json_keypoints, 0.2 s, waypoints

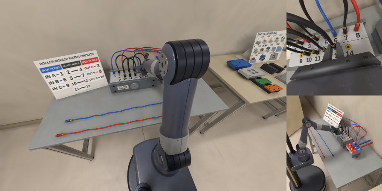R 653 31 957, 74 10 -66, 9 -100 -5, 15. Base. Head -11 50. Camera 16 138 1425, 62 -13 -77, -20 -98 0
{"arm": {"points": [564.0, 19.0, 1036.3, 651.5, 48.2, 957.5, 654.6, 13.2, 955.8]}, "base": [0.0, 0.0, 0.000], "head": [-0.199, 0.881]}

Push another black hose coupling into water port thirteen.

{"arm": {"points": [570.0, 31.0, 1038.3, 655.4, 41.3, 954.0, 655.5, 20.9, 954.1]}, "base": [0.3, 0.2, 0.001]}
